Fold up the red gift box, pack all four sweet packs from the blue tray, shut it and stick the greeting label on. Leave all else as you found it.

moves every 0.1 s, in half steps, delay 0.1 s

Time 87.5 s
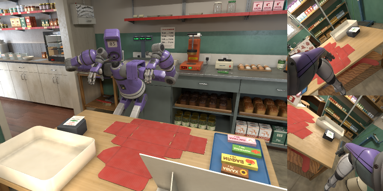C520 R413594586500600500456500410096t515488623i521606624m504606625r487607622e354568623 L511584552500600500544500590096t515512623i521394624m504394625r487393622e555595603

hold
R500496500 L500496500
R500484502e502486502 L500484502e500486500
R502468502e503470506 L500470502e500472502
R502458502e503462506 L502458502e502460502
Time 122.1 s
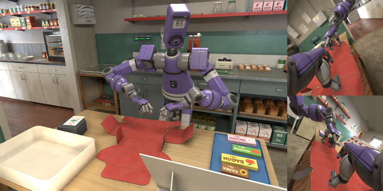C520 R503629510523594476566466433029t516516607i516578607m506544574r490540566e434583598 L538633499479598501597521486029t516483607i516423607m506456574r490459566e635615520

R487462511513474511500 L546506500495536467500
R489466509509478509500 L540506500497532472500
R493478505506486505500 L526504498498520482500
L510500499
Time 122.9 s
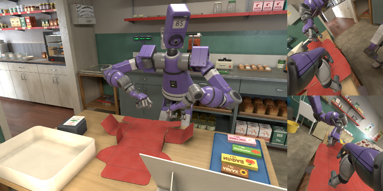C520 R501622513520597486578475443030t516516607i516578608m506544574r490540566e433579594 L548634499500600500593500463029t516483607i516423607m506456574r490459566e633610513

R498500476503496506500t499490515i499512518 L498500504500498500500
R497498462505492509500t500485514i500512514 L496500504t501495500i501505500
R496498451507490513500t498483508i501513506 L496500504500498500500i500505500
R497496444507488515500t503483502i501511500 L495500506500498500500i500505500
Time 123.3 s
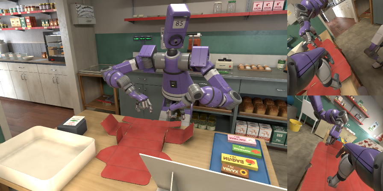C520 R500622505515598491583483446056t515499624i515595625m506544574r490540566e435581584 L547634500500600500593500464020t517478607i517429608m506456574r490459566e633610513

R495498441509488515500t501490500i500511499 L495500506500498500500i500505500
R497502440509488515500t500495499 L493500507500496500500t500497500i501505500
R499506440507486515500e527492424 L493500507t500496500i501505500
R503520446505484512500 L493500507500498500500i501505500
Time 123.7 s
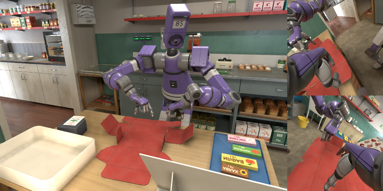C520 R499622493505600498589495454071t516488623i515605624m506544574r490540566e440581567 L546634501500600500594500466014t517475607i518436608m506456574r490459566e632611513

R506534454505482509500 L491500509500496500500t500496500i500505500
R509546469503482506500 L491500509i500505500
R512552479500482504500 L491500509500496500500t501496500i501505500
R513552487498484502500 L491500509t501496500i501505500
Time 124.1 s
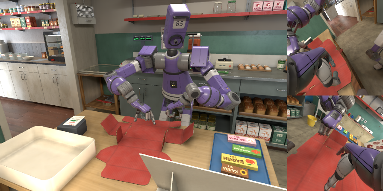C520 R501631485500600501594500467072t515488623i515605624m506544574r490540566e447584557 L544634503500600500595500469006t517470607i518442608m506457574r490459566e631612513

R511548491498488500500 L493500509500498502500t500496500i500505500
R507536495500494500500 L493500507500496502500t500496500i500505500
R502528498500496500500 L493500507t500496499i501504499
R500520498 L493500507500498500500t500496499
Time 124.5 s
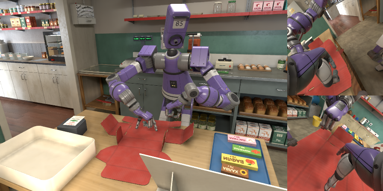C520 R503640484500600501596500473072t515488623i515605624m506544574r490540566e450588555 L542634505499600500596501471000t518465607i519447608m506457574r490459566e630613514

R500518500 L493500507500498500500t500496500
R500518500 L495500508t500497500i500501500
R500518500 L495500506500498500500t500496500
R500522500 L496500504t500495500
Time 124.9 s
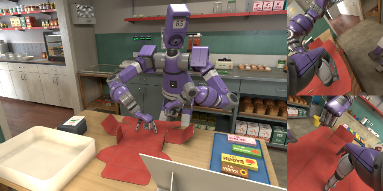C520 R503642484500600500596500473073t515487623i515606623m506544574r490540566e451589555 L541634506499600500596501472000t518461607i520448608m506457574r490459566e630613514

R498528502 L496502504502498500500t500499499
R498530502 Lt500498498i500503498m500500498r500500499
Rt500503501 Lm500500497r500500497
Lm500500497
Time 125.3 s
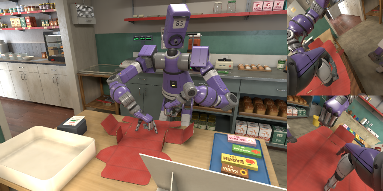C520 R503642484501600499596499473074t515486622i515605624m506544574r490540566e451590555 L541634507499600500596501473000t517460606i519449607m506456572r490459565e629614514

Lm500500497r500500497
Rt499504501 Lm500500497r500500498
Lr500499498
L498500496
Rt499505502i500499500 L499500494
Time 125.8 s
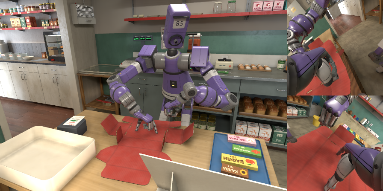C520 R503642484501600499596499473074t515486622i515605624m506544574r490540566e451590555 L541634507499600500596501473000t517460606i519449607m507456569r490459561e629614514

Rt499506502i500498501
Ri500496501 L498502496
Rt499506502i500495501
Ri500495501
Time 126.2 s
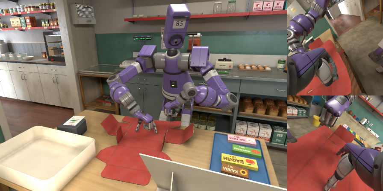C520 R503642484501600499596499473073t515486622i515605624m506544574r490540566e451590555 L541634507499600500596501473000t517460606i519449607m507456569r490458561e629614514

Rt499507502i500494502
Ri500492502 Lt501499499i501502499
Rt499508502i500491502
Ri500489503
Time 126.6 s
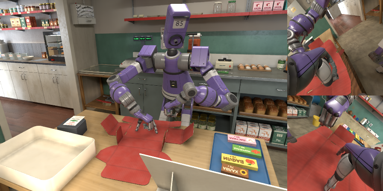C520 R503642484501600499596499473074t515485622i515605623m506544574r490540566e451590555 L541634507499600500596501473000t518461606i520449607m506456569r490458561e629614514

Ri500488503 Lt500498499i500501499
Rt499510503i500487504
Ri500487503
Rt499511503
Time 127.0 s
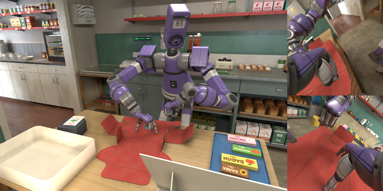C520 R503642484501600499596499473074t515485622i515604624m506544574r490540566e451590555 L541634507499600500596501473000t517461606i520449607m506456569r490458561e629614514

hold
Rt498512503 L497498494
L492488481
Rt498513504 L487480469
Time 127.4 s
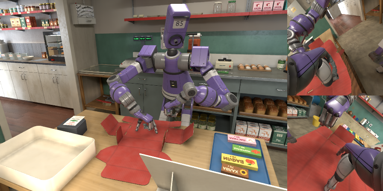C520 R503642484501600499596499473074t515485622i515604624m506544574r490540566e451590555 L540633505499600500596501473000t517461606i520449607m506456569r490458561e628613513

Rt499514504 L484478458i500502499
L484482454
L486488453
L486496453
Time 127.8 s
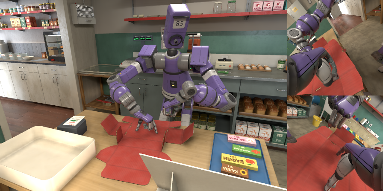C520 R503642484501600499596499473073t515486622i515604624m506544574r490540566e451590555 L537629496499600501596501473000t517461606i519449607m506456569r490458561e623611508

L484502452
Rt499514503 L486508453
Rt499514504 L486514453
Rt499515504 L486520455
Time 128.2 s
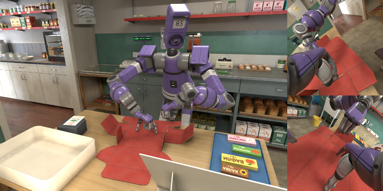C520 R503642484501600499596499473073t515486622i515604624m506544574r490540566e451590555 L534630487499600501596501473000t517461606i519449607m506456569r490458561e618610505

L488526457
Rt499515504 L489526463498500500500
Rt499515504 L494516477
hold
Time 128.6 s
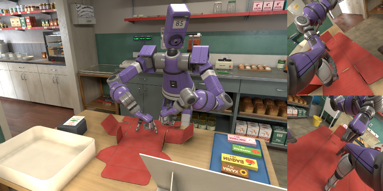C520 R503642484501600499596499473072t515486622i515604624m506544574r490540566e451590555 L532634480499600500596501473000t517461606i519449607m506456569r490458561e615610504

Rt499516504
hold
hold
hold
Rt499516504
Rt499517504
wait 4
Rt499518504
hold
hold
hold
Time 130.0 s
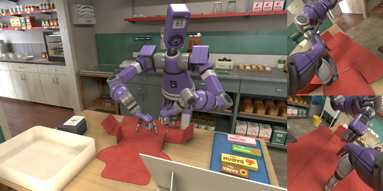C520 R503642484501600499596499473072t515487623i515605624m506544574r490540566e451590555 L532634480499600500596501473000t517461606i519449607m507456569r490458561e615610504

hold
hold
Rt499518504
Li500501499
hold
Rt499519504
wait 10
Rt499518504
hold
hold
Rt499517504
hold
hold
Li500502499
hold
hold
hold
Rt499518504
hold
hold
hold
hold
hold
hold
hold
hold
hold
Ri501486504
hold
hold
hold
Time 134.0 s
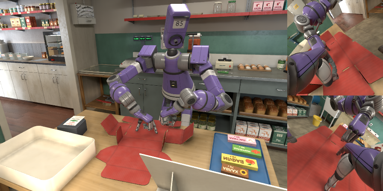C520 R503642484500600499596500473072t515487623i516605624m506544574r490540566e451590555 L532634480499600500596501473000t517461606i519449607m507456569r490458561e615610504

R498526502 L520486500t500501500i500499500
R498520502e500500500 L540468500t499509503i499488502m500500502r500501502
R500516502 L548462500t498518502i497480501m500501504r500501504
R500514500i500487503 L546464504t498520501i497479500r500501505
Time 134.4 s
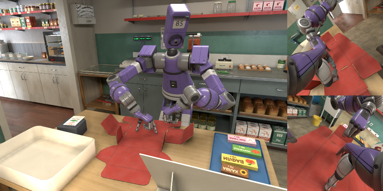C520 R503642484500600500596500473069t515490624i516603625m506544574r490540566e451589554 L539629480499600500596501473007t516469608i518438609m507457571r490459563e621607504

R506514497502504500500t500515503 L543478510502502500500t499514500i498484499m500500504
R513514491502508500500t500513502 L541494516504506504500t499507499i499492499
R517516488500510500500t500509502 L550504525503508506500
R519518486500512500500t501505501 L560506530503510506500t500501499
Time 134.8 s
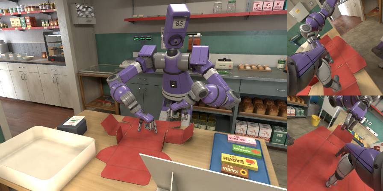C520 R505641482501600500595499469057t514497625i518594627m506544574r490540566e451589553 L549626484496600501595504470029t515483607i516422607m507457574r490460566e631606508

R519520486502512502500t501503501i497498500 L560512530503510506500
R519520486502512502500t501501500i496503499 L556520525503508506500t501500500
R519522486502512504500t501499499i496506498 L539534516504506504500
R519522486502512504500t501498499i496508498 L522544506
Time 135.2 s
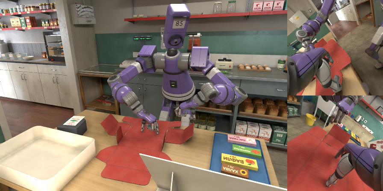C520 R509641479502600500592498461057t515495625i516590627m506544574r490540566e453589552 L560630490492600503593509464029t516484607i516422607m506457574r490460566e643604516

R513528489t501499500i497508498 L510546499e504516520
R505534494i498509498 L504540496500500500500
R500534500i499508498 L502526496
hold
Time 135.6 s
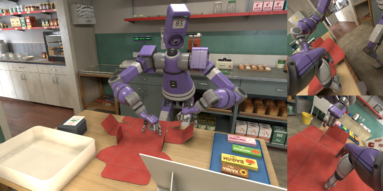C520 R511642478502600499591497459063t516491624i514593626m506544574r490540566e454590551 L562637490491600503593509464029t516484607i516422607m506457574r490460566e644607519

Rt499503500
Ri500507499
Rt499502500i500506499
hold
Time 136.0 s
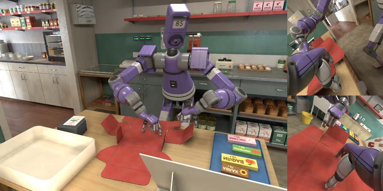C520 R511642478502600499591498459065t516490623i514597626m506544574r490540566e454590551 L562638490492600503593509464029t516484607i516422607m506457574r490460566e644607519

R500532502t499504501i501503499
Rt498504501
Ri501501500
Rt498503500i502500500
Ri502499501
Rt497503500i502498501
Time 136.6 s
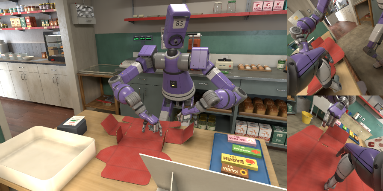C520 R511642477501600499591498458066t517490623i515598625m506544574r490540566e454590551 L562638490492600503593509464029t516484607i516422607m507457574r490460566e644607519

Ri502497501
Ri502496501
Rt496503500
Ri502495502
hold
Ri502494501
Rt495503500i502494501
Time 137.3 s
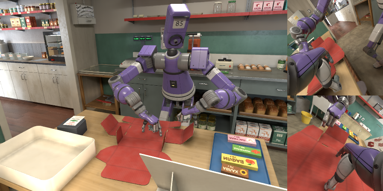C520 R511642477502600499591498458066t517489622i515597626m506544574r490540566e454590551 L562638490492600503593509464029t516484607i516422607m506457574r490460566e644607519

Ri502495501
hold
hold
Rt494504500i502494501
hold
hold
Ri502494502
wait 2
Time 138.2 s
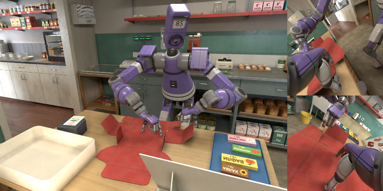C520 R511642477502600499591498458067t516489622i515597626m506544574r490540566e454590551 L562638490492600503593509464029t516484607i516422607m506457574r490460566e644607519

hold
Rt493504501i502495501
hold
Ri503496501
Rt493505500i503497501
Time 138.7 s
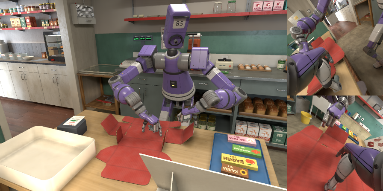C520 R511642477502600499590498458066t516488623i515596626m506544574r490540566e454590551 L562638490492600503593509464029t516484607i516422607m506457574r490460566e644607519

Ri503498501
hold
Ri503498500
Ri503498500
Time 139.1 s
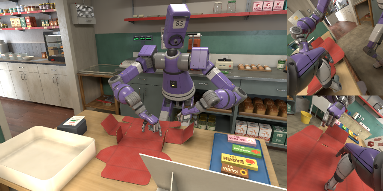C520 R511642478502600499590498457066t516489622i515598626m506544574r490540566e454590551 L562638490492600503593509464029t516484607i516422607m507457574r490460566e644607519

Ri503499500
hold
Ri502498501
Rt492504500i502497501
hold
R500532504i502496501
hold
Ri503496501
R500526504 L496502500
R500512504 L489504507500498500500
R496498504502496500500i503495501 L480504516500494500500
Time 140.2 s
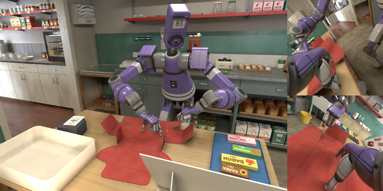C520 R511642478501600499590498457066t514490622i515598625m506544574r490540566e454590551 L561638491492600503593509464029t516484607i516422607m507457574r490460566e644607520

R487486509500492500500 L473504528500492500500
R475480514500486500500t502498501i501495501 L469506535500490500500
R458490518500478502500t506496501i498507499 L469510535500490502500
R454506520502476502500t506496501i497511498e487490509 L471514528500492502500
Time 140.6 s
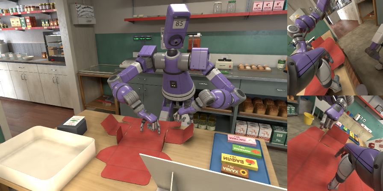C520 R507639480502600499593498464062t510491623i518593627m506544574r490540566e452588553 L555639497491600502595509470029t516484607i516422607m506457574r490460566e643610522

R471520513502486502500i497510497 L480522516500494500500
R488526505t502499500i499505498 L491526507
R498528502500498500500 L498528504
R500526500i500503499 L494522503
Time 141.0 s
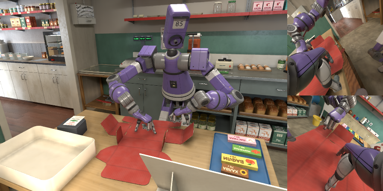C520 R501642482501600500596499473071t515487623i515603625m506544574r490540566e451589554 L552643500491600502596509474029t516484607i516422607m506457574r490460566e642613524

R500526502i500504499 L482512504
R498526502 L471502505
Rt500502501i500505499 L471496505
L476486504
